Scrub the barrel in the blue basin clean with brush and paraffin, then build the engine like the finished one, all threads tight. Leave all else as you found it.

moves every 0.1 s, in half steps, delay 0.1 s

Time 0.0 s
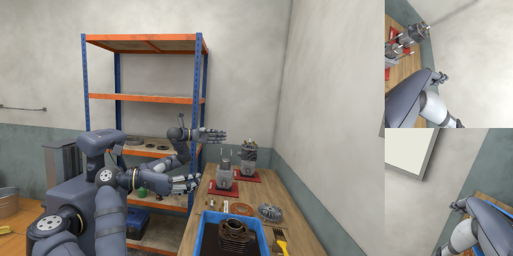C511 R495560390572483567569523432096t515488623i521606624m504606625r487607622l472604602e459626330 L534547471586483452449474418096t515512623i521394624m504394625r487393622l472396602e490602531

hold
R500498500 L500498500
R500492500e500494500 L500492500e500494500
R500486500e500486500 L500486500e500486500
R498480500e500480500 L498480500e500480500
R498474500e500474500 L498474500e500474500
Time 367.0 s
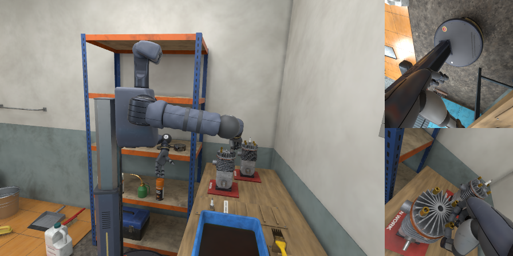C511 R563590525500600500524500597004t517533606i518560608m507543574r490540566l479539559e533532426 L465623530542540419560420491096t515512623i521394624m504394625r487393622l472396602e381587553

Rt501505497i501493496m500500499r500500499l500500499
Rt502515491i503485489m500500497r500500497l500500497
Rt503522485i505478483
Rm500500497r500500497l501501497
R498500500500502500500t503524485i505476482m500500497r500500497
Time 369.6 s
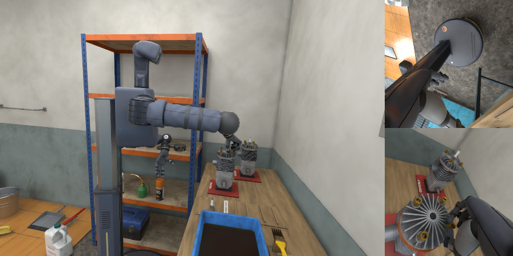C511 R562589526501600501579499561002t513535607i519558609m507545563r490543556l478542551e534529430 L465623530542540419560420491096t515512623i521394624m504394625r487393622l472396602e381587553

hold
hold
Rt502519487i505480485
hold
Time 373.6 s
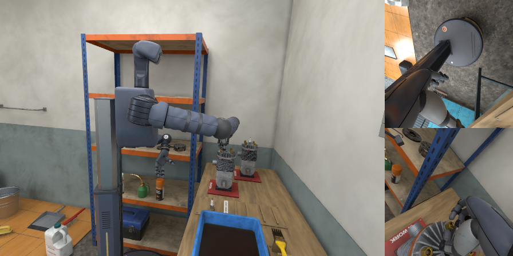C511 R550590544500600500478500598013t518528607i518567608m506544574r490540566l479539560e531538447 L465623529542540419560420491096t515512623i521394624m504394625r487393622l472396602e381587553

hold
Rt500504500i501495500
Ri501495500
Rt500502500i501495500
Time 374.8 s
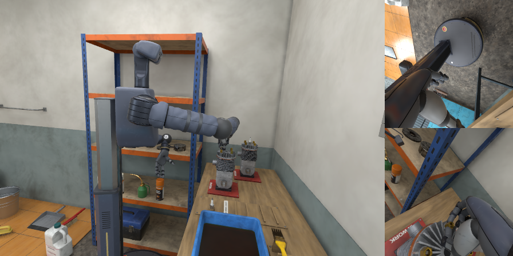C511 R550590544500600500478500598002t518534606i519557608m506544571r490540563l479539557e531538447 L465624530542540419560420492096t515512623i521394624m504394625r487393622l472396602e381587553

Rt503521486i505478482m500500497r500500497l500500498
R500500498500516500500t503522485i506477481m500500497r500501497l500500498e506488492
R500500498500542500500i505477481m500500497l500501498
R500500498500560500500m500500497r500501498l500501498
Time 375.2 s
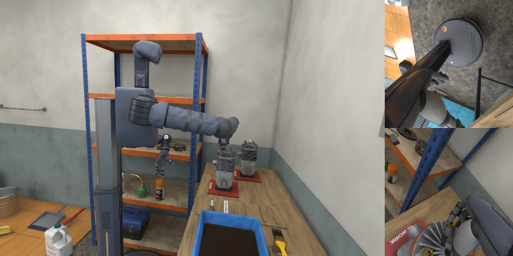C511 R551590544500600500487500599002t518534606i519558609m506544566r490541559l479540554e532537446 L465624530542540419560420492096t515512623i521394624m504394625r487393622l472396602e381587553

R500500498500564500500m500500497r500501498l500501498
R500500498500564500500
R500500498498562500500
R500500498498558500500m500501499r499501499l500501499e501476512
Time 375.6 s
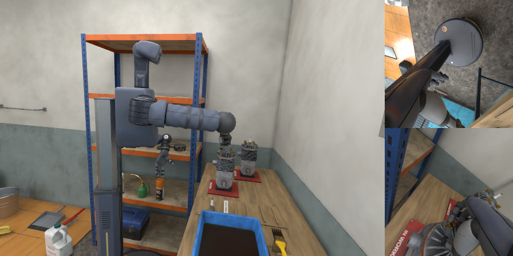C511 R551590544500600500533500594002t517534606i519558609m506544563r490542557l478541551e533530442 L465624530542540419560420492096t515512623i521394624m504394625r487393622l472396602e381587553

R500500498500554500500
R500500498500550500500
R502502498498548500500
R502502498498548500500
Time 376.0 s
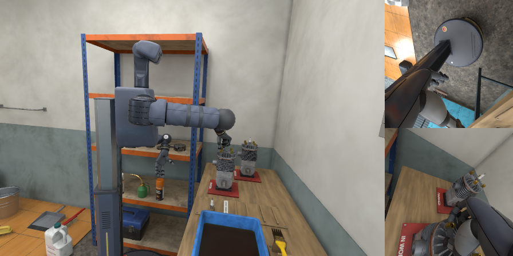C511 R550590544500600500563500578002t514534606i519558609m506545562r490542556l478542551e533527444 L465624530542540419560420492096t515512623i521394624m504394625r487393622l472396602e381587553

R502502496500548502500e495496526
R504502496500548502500
R504500494498548502500
R504500494498534500500t509522484r500501500
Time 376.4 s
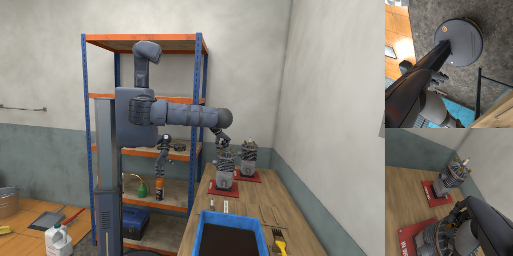C511 R550590544500600500588500548002t513535607i519558609m506545562r490542556l478542551e532527450 L465624530542540419560420492096t515512623i521394624m504394625r487393622l472396602e381587553

R504500490498516500500
Rt503521487i504482488
hold
R502498494500500500500t499500503i499501503m500499512r500497510l501497509
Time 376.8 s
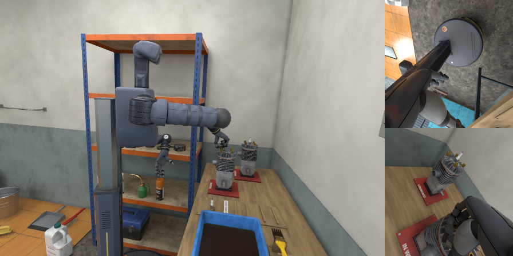C511 R549590545500600500593500538000t518540604i520550605m506545562r490543556l478542551e531528454 L465624530543540419560420492096t515512623i521394624m504394625r487393622l472396602e381587553

Rt499503502
R502502492t501509496i501493496m500500507r500499506l501499506
Rt503518488i504484489m500500498r500501498l500501499
Rt504524481i505478482r500500497l501500497
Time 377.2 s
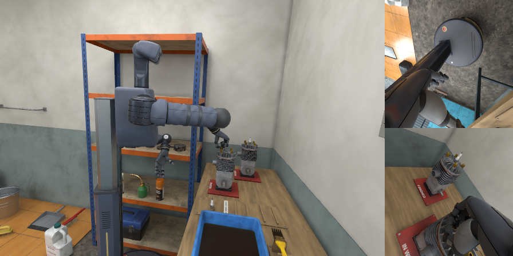C511 R549589545501600500593499537000t518541606i520551607m506544573r490540565l479539559e531528455 L465624530542540419560420492096t515512623i521394624m504394625r487393622l472396602e381587553

R504502494m500500497r500500497l501500498
Rm500500497r500500497l501500498
Rm500500497l500500498
R502500496500500500500i505480482m500500497r500501497l500500498
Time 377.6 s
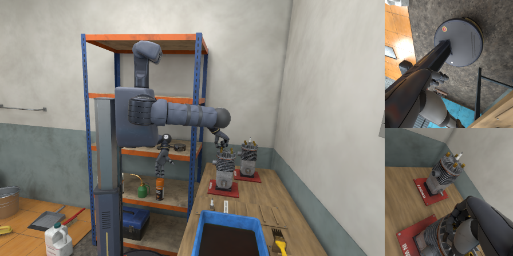C511 R549590545501600500593499537000t518541606i520550607m506544568r490541561l479540555e531528455 L465624530542540419560420492096t515512623i521394624m504394625r487393622l472396602e381587553

Rt504522481i505481482m500500497l500500498
Rm500500497r500501497l500501498
Ri505482482m500501498l500501498
Rt504520483i505483484
R506502490500500502500t502510491i503493491m500500502r500499502l500500502
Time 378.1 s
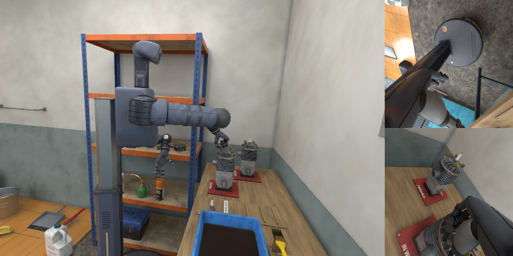C511 R549590545501600500593499537000t518541606i520550607m506544564r490542557l479541552e530528455 L465624530542540419560420492096t515512623i521394624m504394625r487393622l472396602e381587553

R507502486500500504500t500494498i500509499m500499507r500499507l500499504
R509502486t499484502i498518502m500499506r500499506l500499507
R509500486500498502500t499484504i498518504
Rt499489502m500500502r500500502l501499503
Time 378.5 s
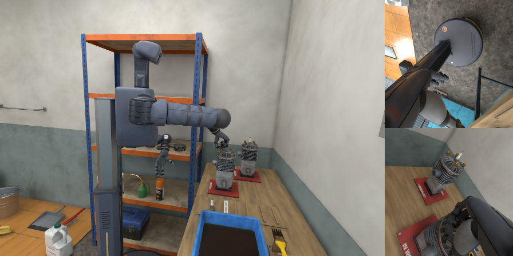C511 R550590545500600499593500537000t518535604i519558605m506543569r490540563l478540556e531528454 L465624530543540419560420492096t515512623i521394624m504394625r487393622l472396602e381587553

R498500498500488500500t500497500i500503501m500500504r500500502l501500501
R496500504500456500500t500501499i500499500r500500502
R498500506500428500500t500502500i500498500
R500500500500418502500t500502500i500498500r500500501e510496454
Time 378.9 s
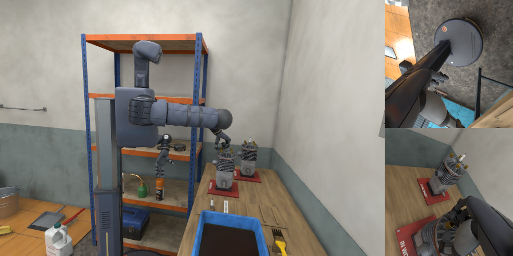C511 R550590543500600499586500551016t517525606i518569608m506543573r490540565l479539559e532528450 L465624530542540419560420491096t515512623i521394624m504394625r487393622l472396602e381587553

R502500498502418502500
R502498500502422502500t500501500i500499500e503492474
R500498502502430500500t500501500
R500498504502454500500i500499499
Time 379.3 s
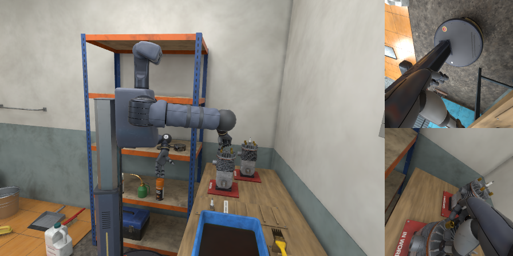C511 R550590543499600499541501591013t517527606i518567608m506543574r490540566l479539559e533527443 L465623529542541419560420491096t515512623i521394624m504394625r487393622l472396602e381587553

Rt500501500i500498499
Ri500499500
hold
hold
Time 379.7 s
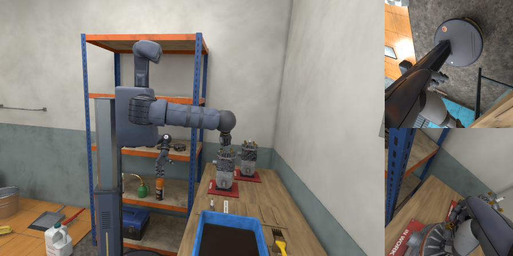C511 R551590544500600500522500597011t517529606i518565608m506543574r490540566l479539559e533529442 L465624530542540419560420492096t515512623i521394624m504394625r487393622l472396602e381586553

hold
hold
R500500498t500503500i500496500
Rt500504500i500495500
Ri500495500
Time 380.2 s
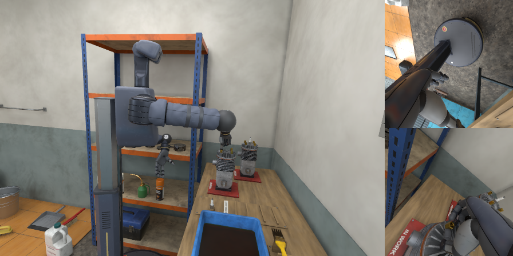C511 R551590544500600500522500597008t517530606i518564608m506543574r490540566l479539559e533529442 L465624530542540419560420492096t515512623i521394624m504394625r487393622l472396602e381586553

Rt501503500i501495500
R498500500i501495500
Rt500502500i501495500
Rt500502498i501495497
Rt501512493i502487491m500500497r500500498l500500498
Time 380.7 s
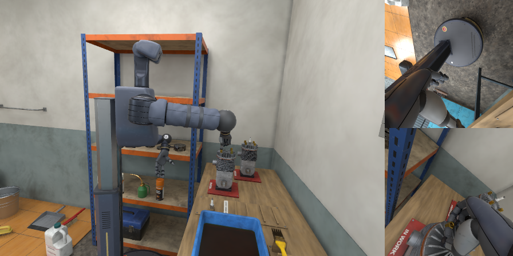C511 R550590544500600500522500597003t518533607i519559609m506543574r490540566l479539559e533529442 L465624530542540419560420492096t515512623i521394624m504394625r487393622l472396602e381586553

Rt503521487i505480484r500500497
Rt503522486i502478483m500500497r500500497l501500497
Rt504524485i501477483m500500497r500500497
Ri504476482m500500497r500500497l501500498
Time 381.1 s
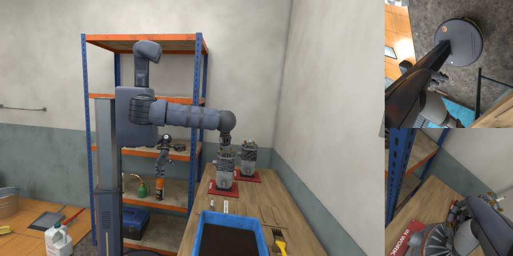C511 R550590544499600500522500597001t516534606i521558608m506543571r490540564l479539558e533529442 L465624530542540419560420492096t515512623i521394624m504394625r487393622l472396602e381586553

R504500498t506524484m500500497r500500497l500500498
Rt506524483m500500497r500500497l500500498
R504500498500504500500
R504500498500518500500m500500497r500501498l500501498
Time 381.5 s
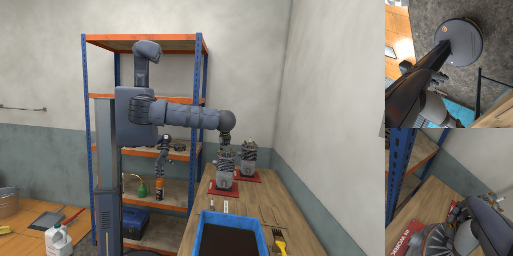C511 R550590544500600500522500598001t515535606i519558609m506543567r491540560l479540554e533529442 L465623530542540419560420492096t515512623i521394624m504394625r487393622l472396602e381586553

R504500498498536500500e500476502
R504500496498544498500 Le500504500
R504500496500546498500m500501498r499501498l500501498e500482510
R506500496500548500500
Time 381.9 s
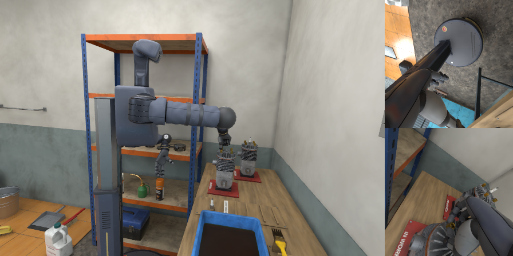C511 R550590544500600500542500591001t514535606i519558609m506543564r491541558l479541553e533526443 L465624530542540419560420492096t515512623i521394624m504394625r487393622l472396602e381586553

R506500496498548500500
R506500494498546500500t509524483m500501500r500502499
R508500494498544500500
R508500492500528500500
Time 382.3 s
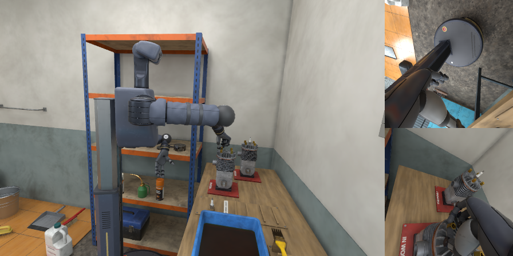C511 R549590544500600500570500571001t514535607i519557609m506545563r490542556l478541551e533524447 L465623530542540419560420492096t515512623i521394624m504394625r487393622l472396602e381587553

R508500490
R507500486500504500500t501519487i505480485
hold
R502500494500500500500i505479485
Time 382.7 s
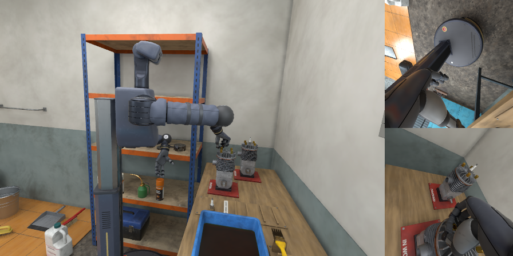C511 R549590545500600500578500563000t520542603i520552606m506545563r490543556l478541551e532525449 L465624530543540419560420492096t515512623i521394624m504394625r487393622l472396602e381587553

R502500494t501519486i505478484
Rt501520485i505478483
Rt502521484
hold
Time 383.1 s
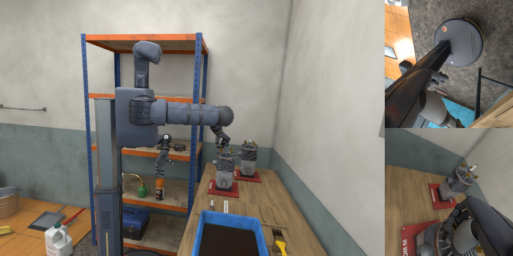C511 R549590545500600500578500563000t520542605i519551607m506545563r490543556l478541551e532525449 L465624530542540419560420492096t515512623i521394624m504394625r487393622l472396602e381587553

R500500498t502522484
Rt502521484
Rt502521483i505479482
Rt502520483i505480482
hold
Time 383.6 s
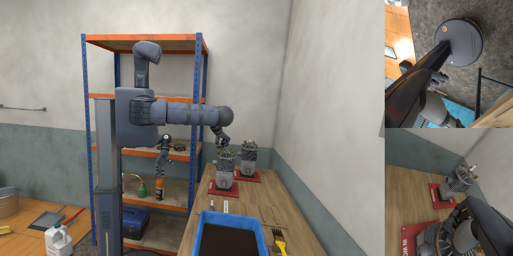C511 R549590545500600500578500562000t520542605i519551607m506545563r490543556l478541551e532525450 L465624530542540419560420491096t515512623i521394624m504394625r487393622l472396602e381587553

R500500498t502519483i505481482
Ri505482482
Rt502518483
Rt502517483i505483483
R502500498t502516484i505484484
R506500492t500507492i503494492m500499503r500498502l500499501
R509500486500502500500t498492501i499511501m500497506r500498507l501498505
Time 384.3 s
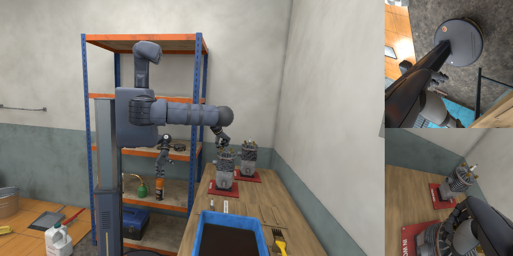C511 R549590545500600500578500563000t520541603i520551605m506545563r490543556l478541551e532525450 L465624530542540419560420492096t515512623i521394624m504394625r487393622l472396602e381587553

Rt497483503i498520503m500500507r500497507l501498508
Rt498482505i498520505m500500505r500499507
R510500490t499489502m500500506r500500504
R502500496500500500500t499497501i499502501r500500502l500500502 L502500498
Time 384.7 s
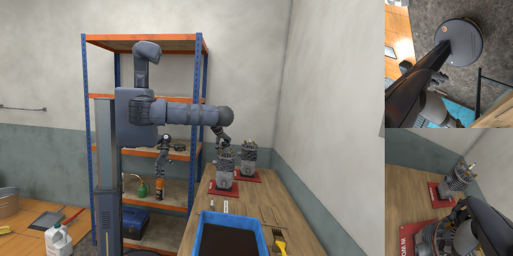C511 R550590543500600500579500562017t518525606i518570609m506544571r490540564l479539559e532525448 L465623530542540419560420491096t515512623i521394624m504394625r487393622l472396602e381587553

R498500502t500501499i500498499r500500501l500500501
Rt500502499i500497499
R498498502t500502500i500497499
R500494500500496500500
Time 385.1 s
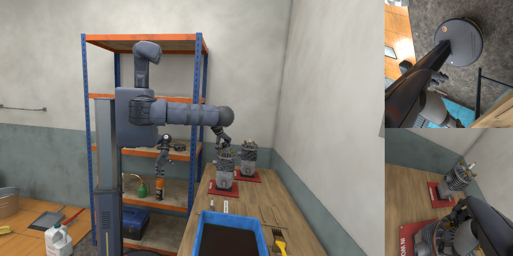C511 R550590543500600499579500562016t518525605i517569608m506543574r490540566l479539560e532525448 L465624530542540419560420492096t515512623i521394624m504394625r487393622l472396602e381587553

R502480498500488500500t500502500i500498500
R508470498500480500500t500501500
R518476497500474500500
R530488495500470500500t500500501i500499500
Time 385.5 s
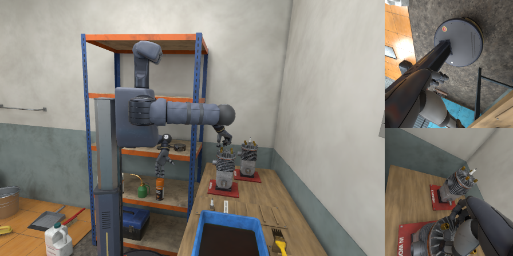C511 R551585543500600499571500570013t518527606i517567608m506543574r490540566l479539560e533523446 L465623529542540419560420491096t515512623i521394624m504394625r487393622l472396602e381587553

R538496492500466502500t500501501
R542500492500466502500i500499500
R542502492502466500500e502508492
R538502494502468498500
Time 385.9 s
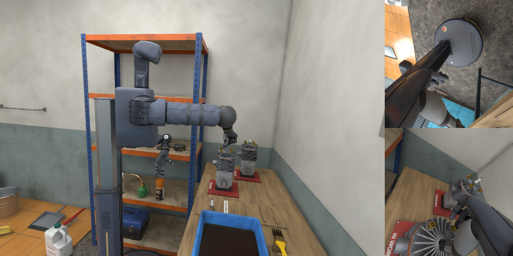C511 R560585542499600499552501586012t518528607i517566608m506543574r490540566l479539560e533524443 L465624529542540419560420491096t515512623i521394624m504394625r487393622l472396602e381587553

R532506495500470498500
R520514497500474500500
R510524498500478500500
R504528498500482500500
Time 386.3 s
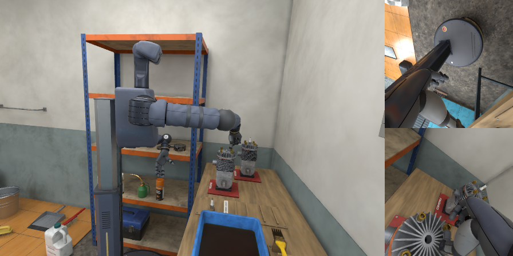C511 R566587541500600500532500595012t518528607i517566608m507543574r490540566l479539560e533528443 L465623530542540419560420491096t515512623i521394624m504394625r487393622l472396602e381587553

R500516500
hold
hold
R500500498
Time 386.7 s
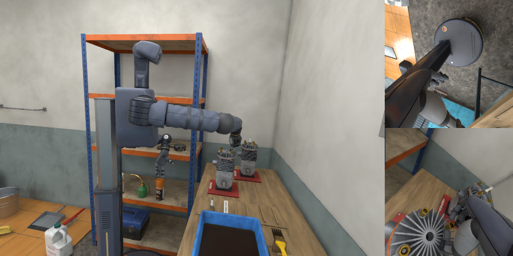C511 R566590541500600500527500596012t518528607i517566608m507543574r490540566l479539560e533531444 L465623529542540419560420491096t515512623i521394624m504394625r487393622l472396602e381587553

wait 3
R500500498
hold
hold
R500500500500488500500t500501500i500498500
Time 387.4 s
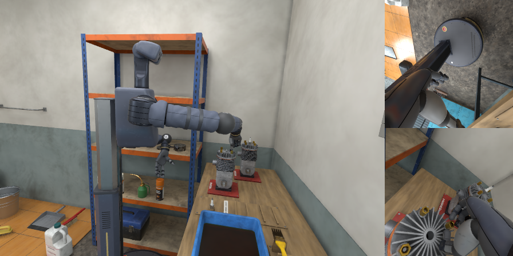C511 R566590540500600500527500596012t518528607i517566608m507543574r490540566l479539560e533531443 L465624530542540419560420491096t515512623i521394624m504394625r487393622l472396602e381587553

R500500500500476500500t500501499i501498499
R500500502500474500500t500505498i501494498m500500498r500501498l500500498
R500500502500474500500t500501499i500498499m500501500r500500501l500500499
R500498502500472500500t500504499i500496499m500500498r500500499l500500499
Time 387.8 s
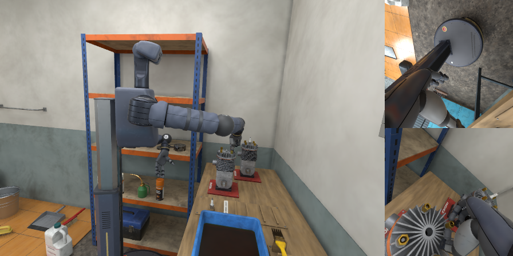C511 R566590541500600500511500599007t518531605i518562607m507543573r490541565l479539559e532534445 L465624529542540419560420491096t515512623i521394624m504394625r487393622l472396602e381587553

R498500500500474500500t500499501i500502501m500500501r500500501l500500501
R498500500500484500500
hold
hold
